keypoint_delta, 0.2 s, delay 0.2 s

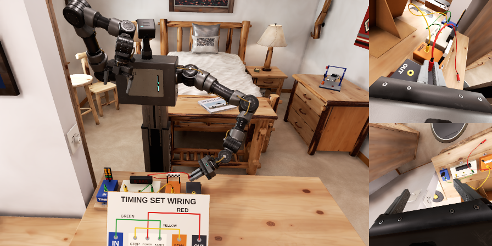R -329 415 1055, -29 96 -3, 94 28 -20, 110. L 53 847 873, -83 50 -24, -30 -5 95, 12. Base. Camera 1796, 1 51 86, 100 -2 0

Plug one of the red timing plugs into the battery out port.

R499500499 L535552461480420469473417492 B500500500
